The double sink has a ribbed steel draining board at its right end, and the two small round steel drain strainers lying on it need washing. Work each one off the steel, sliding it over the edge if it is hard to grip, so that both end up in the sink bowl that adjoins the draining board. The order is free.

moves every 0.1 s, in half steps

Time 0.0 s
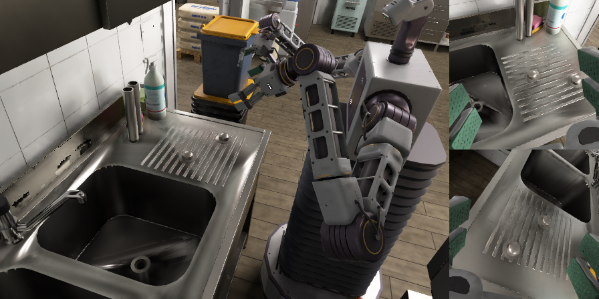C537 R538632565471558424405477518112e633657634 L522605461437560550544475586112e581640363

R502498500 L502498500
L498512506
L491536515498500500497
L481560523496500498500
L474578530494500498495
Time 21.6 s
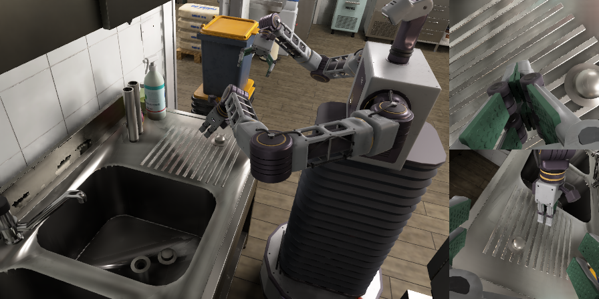C537 R538632565471558424405477518112e633657634 L494683522457585530556499583000e538621406

hold
L515498509500506502540
L529500522502514502540
L542504535502520502540
L551508543500520504540
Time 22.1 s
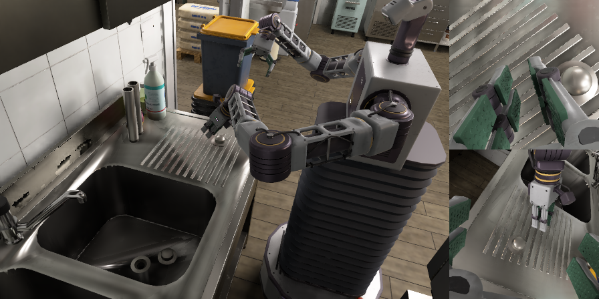C537 R538632565471558424405477518112e633657634 L499684527458584534563499578032e538622408

L555512547500514502540
L553514547500506500530
L542512535
L532510524e494506526
L517504511e495498518
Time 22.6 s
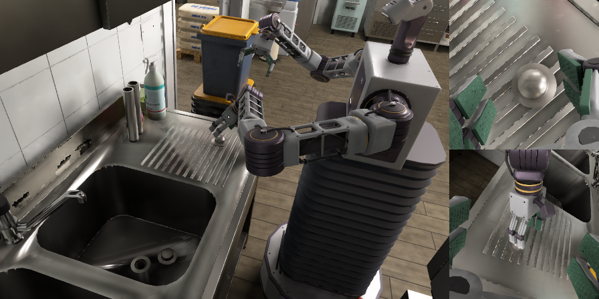C537 R538632565471558424405477518112e633656634 L511688537460584536568500574082e536625416

hold
hold
hold
L494512504
L487528511500500500496
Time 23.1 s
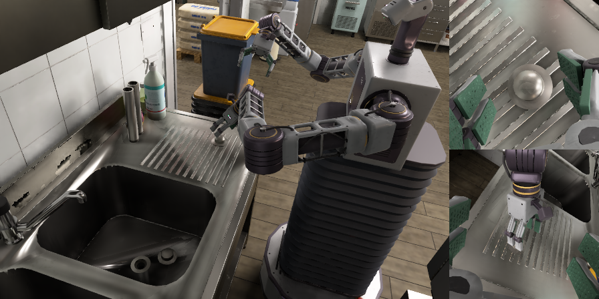C537 R538632565471558424405477518112e633657634 L511689539460584537568500574082e535625417

L485534511
L489532511502500500484
L494528506
L496522502
L498510500500500502500
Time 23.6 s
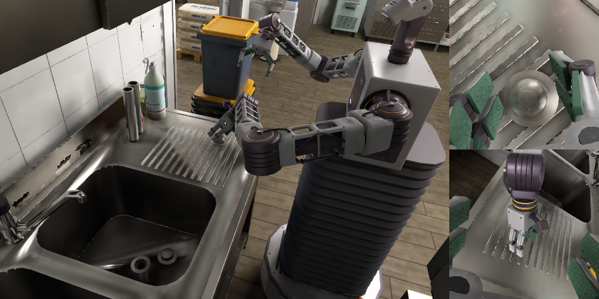C537 R538632565471558424405477518112e633657634 L507697541460584537568500574066e535629421

hold
L502498498
hold
L502498498500500500460
L502496498500500500460
L502496500500500500460
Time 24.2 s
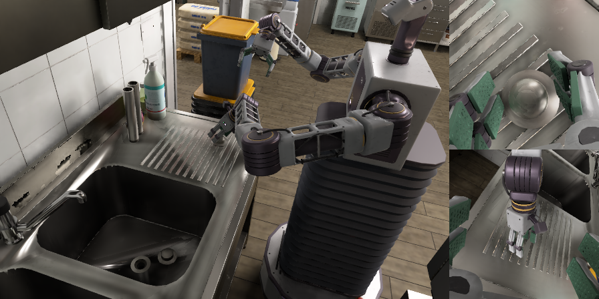C537 R538632565471558424405477518112e633657634 L507698541460584537568500574064e535630421

L502496500500500500460
L502496498500500500490
L502496498500500500490
L502492498502498500490
L502472498502496500500
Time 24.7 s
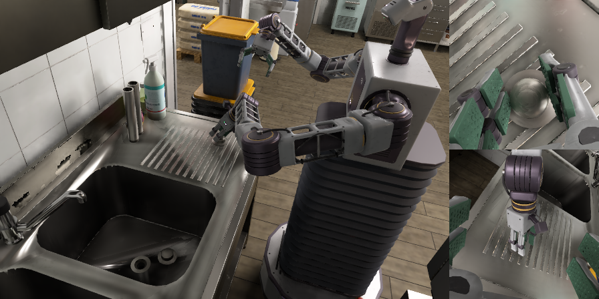C537 R538632565471558424405477518112e633657634 L508697542460584537567500574045e535630421

L497448492500494500500
L484430475498490498500e497464488
L467428452498484498500e502462468
L451450429500484498500e509474453
L442480415500486498500e515488445
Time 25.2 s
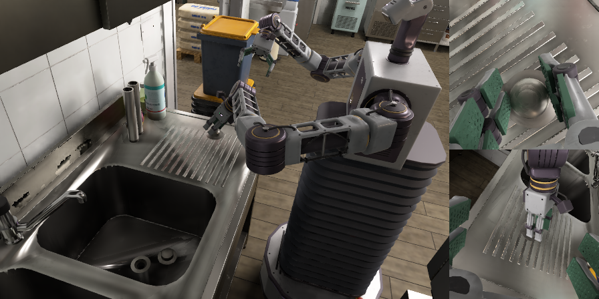C537 R538632565471558424405477518112e633656634 L500683530457585531558499581045e536622414

L436494410500486498500e518492441
L434496408498486498500
L436496410498486498500
L438496412500488500500
L438496412500488500500
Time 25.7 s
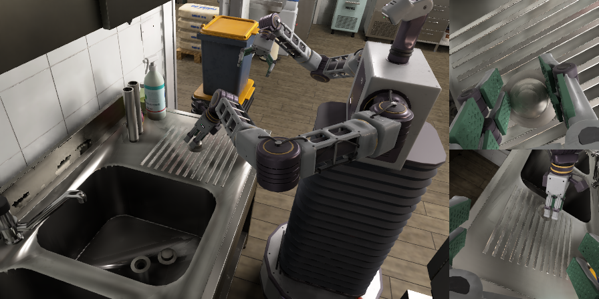C537 R538632565471558424405477518112e633657634 L484683509455585526549499587045e542621399

L438496410498486500500
L438496410498486498500e518492467
L438496412498486498500e514494475
L436496412498486500500e513496479
L438498412498486500500e511496483
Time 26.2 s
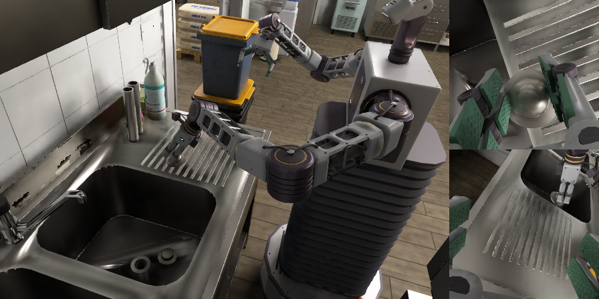C537 R538632565471558424405477518112e633656634 L464683483453586519536500593045e547620389

L438496410500488500500e511498483
L440498412500488498500e507502490
L442512413498484498500e502506498
L445526421498484500500e498510504
L456556439498484500500e491518515
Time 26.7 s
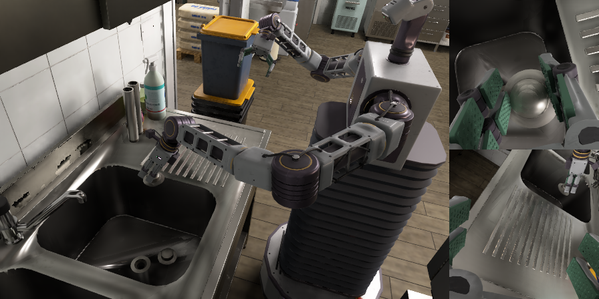C537 R538632565471558424405477518112e633656634 L448687460453587512524499597045e549620386

L471578456498482500500
L486594475498484500500
L497592490500488500500
L504578500500490500500
L506558502500492500500
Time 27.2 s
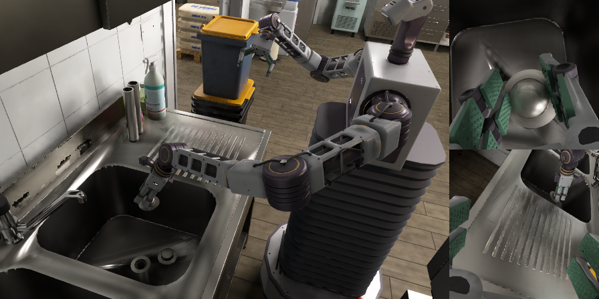C537 R538632565471558424405477518112e633657634 L444709455452588506512500599045e547628391

L506528504
hold
hold
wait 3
L502496502
L502496504
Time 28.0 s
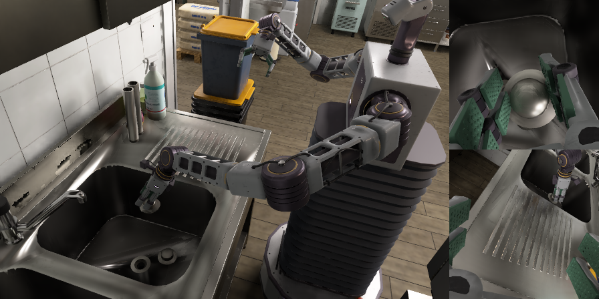C537 R538632565471558424405477518112e633657634 L445713456452588505510500599045e547630392

hold
hold
hold
L504524500500502498500
L506554502500506496500
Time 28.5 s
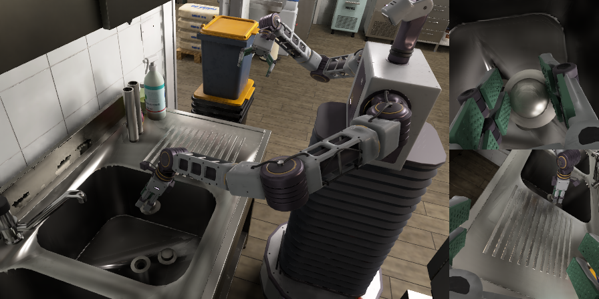C537 R538632565471558424405477518112e633657634 L445717456454588506512500599045e546630393

L508582503498508496500
L508594503498508496500e490536539
L510602505500510494500e489542547
L510602503500510494500e489548553
L512606503498510494500
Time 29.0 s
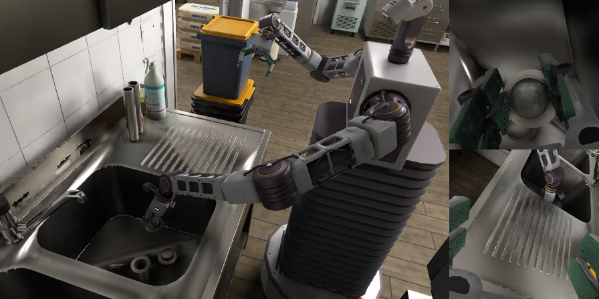C537 R538632565471558424405477518112e633657634 L446744458459591508520500598045e544641402

L510602503498510496500
L510588503500508496500
L508568501500506498500
L506550500
L506538500
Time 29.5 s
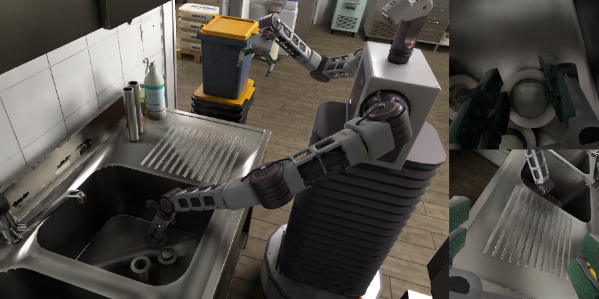C537 R538632565471558424405477518112e633657634 L447765458462592510526500597045e545654416

L504528500
L504524500
L504514500
L504504498498500500521
hold
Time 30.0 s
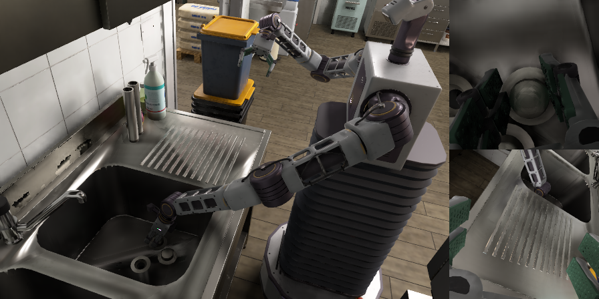C537 R538632565471558424405477518112e633657634 L447769459462592510526500597046e546658421

hold
L502496500500500500500
hold
hold
hold
hold
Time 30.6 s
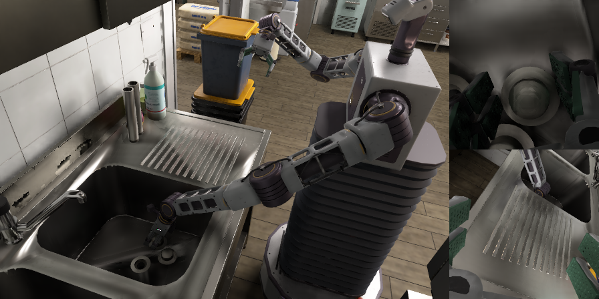C537 R538632565471558424405477518112e633657634 L447770458462592510526500597066e546658421

hold
hold
L504494500
L506492500
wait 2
L502496500
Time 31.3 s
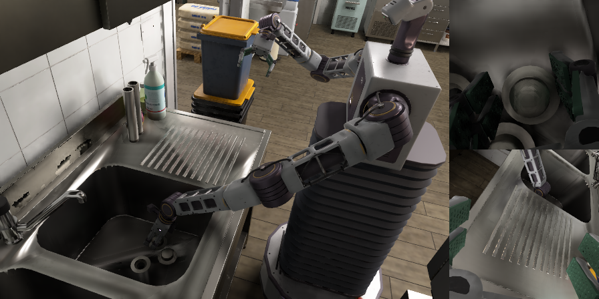C537 R538632565471558424405477518112e633657634 L448769458462592510526500597066e546657420

hold
L504482500
L504456500500500502500
L500428500502500504500
L500408500502500504500
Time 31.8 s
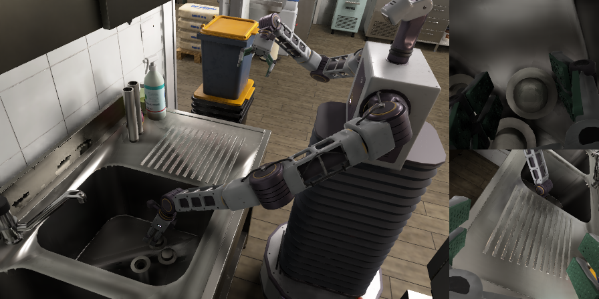C537 R538632565471558424405477518112e633657634 L448764458461592510526500597066e545652413

L502394502502500506506
L502388502502500506500
L500388500502500504511
L498390502502500504500e502448462
L500392502500500506508
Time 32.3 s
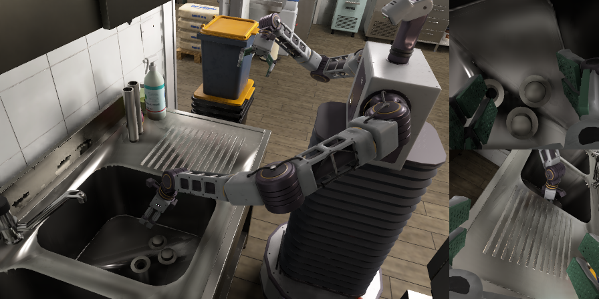C537 R538632565471558424405477518112e633657634 L448733458456589512526500597079e546637397

L500390500500500506500
L500388500502500504508
L500390500502500504500
L500390502502500504508
L500390502502500506500
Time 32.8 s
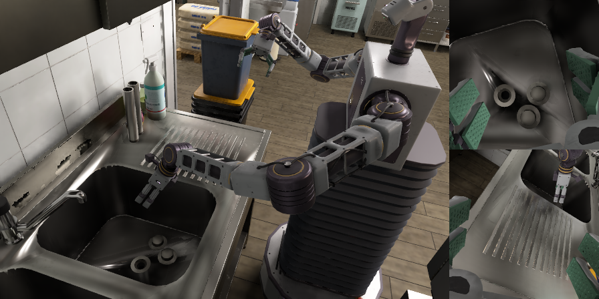C537 R538632565471558424405477518112e633657634 L448705458452587513525500597101e549626387

L500390502502500506508e507466484
L500394500500500504500e505462488
L500408500500500504505
L500426502
L502454500502500502500
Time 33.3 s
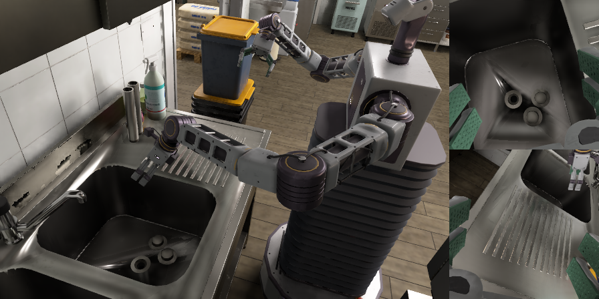C537 R538632565471558424405477518112e633657634 L447681458448584513525500597112e552618383

L502478500
hold
hold
hold
hold
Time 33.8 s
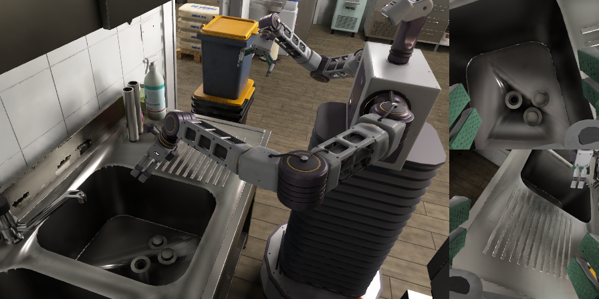C537 R538632565471558424405477518112e633657634 L447677458448584514526500597112e552618382

hold
L502498502
hold
hold
hold
hold
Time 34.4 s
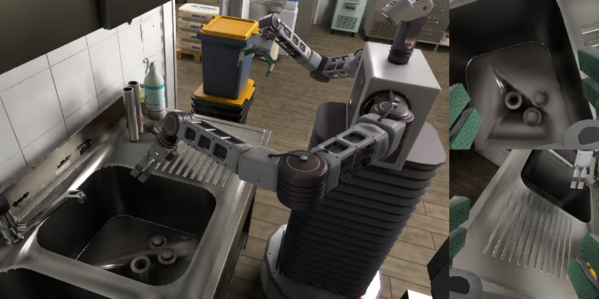C537 R538632565471558424405477518112e633657634 L447678459448584514526500597112e552618382

hold
hold
hold
hold
hold
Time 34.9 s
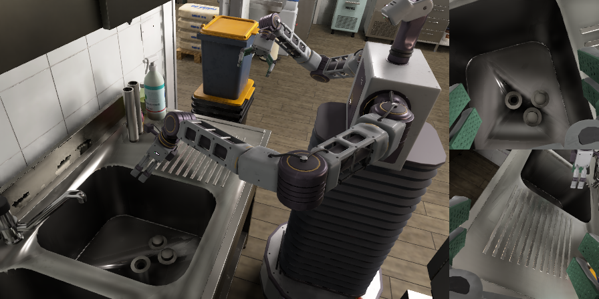C537 R538632565471558424405477518112e633657634 L447678459448584514526500597112e552618382

done
